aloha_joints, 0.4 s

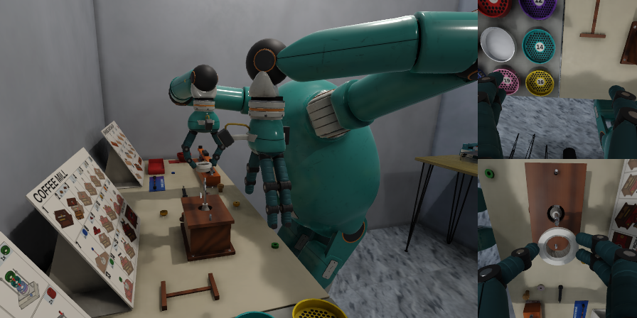R joints 113 30 -65 108 96 -98 99, 361 55 239, 2 0 -100, 100 6 3, 45, tips 0 -31 146, 12 30 147, -12 31 147. L joints 92 124 -66 132 -68 83 -58, 312 404 251, 0 1 -100, 0 -100 -1, 126, tips 0 75 145, 12 -74 147, -12 -74 147. Torso joints 428. Base. Camera 486 840 442, -28 -93 -24, -96 28 2
[1.600, 2.156, -1.151, 2.300, -1.195, 1.449, -1.014, 1.00, 0.000, 0.075, 0.145, 0.012, -0.074, 0.147, -0.012, -0.074, 0.147, 1.964, 0.528, -1.133, 1.885, 1.678, -1.706, 1.726, 0.35, 0.000, -0.031, 0.146, 0.012, 0.030, 0.147, -0.012, 0.031, 0.147, 0.428, 0.000, 0.000, 0.000]

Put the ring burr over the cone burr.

[1.600, 2.156, -1.151, 2.300, -1.194, 1.450, -1.013, 1.00, 0.000, 0.075, 0.145, 0.012, -0.074, 0.147, -0.012, -0.074, 0.147, 1.951, 0.461, -1.170, 1.839, 1.629, -1.679, 1.733, 0.24, 0.000, -0.022, 0.144, 0.012, 0.024, 0.146, -0.012, 0.023, 0.146, 0.428, 0.000, 0.000, 0.000]
